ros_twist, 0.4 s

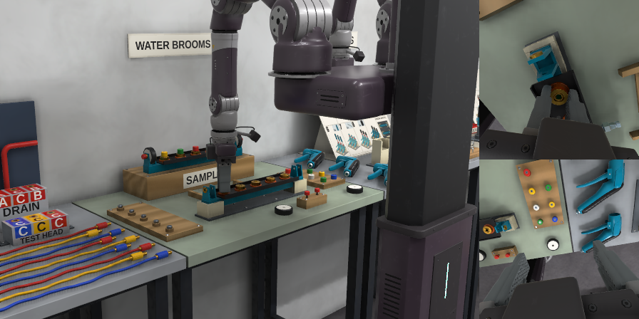R 377 -356 1076, 0 0 -100, 0 -100 0, 94. L 385 115 875, 1 0 -100, 85 -53 1, 24. Base. Camera -739 1107 1298, 71 -66 -23, -68 -73 0

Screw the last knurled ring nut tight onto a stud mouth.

right_twist: {linear: {x: 0.000, y: 0.000, z: 0.000}, angular: {x: 0.00, y: 0.00, z: 0.00}}
right_gripper: {position: 0.094}
left_twist: {linear: {x: 0.000, y: -0.002, z: 0.000}, angular: {x: 0.02, y: -0.01, z: -2.04}}
left_gripper: {position: 0.016}
cmd_vel: {linear: {x: 0.000, y: 0.000}, angular: {z: 0.000}}
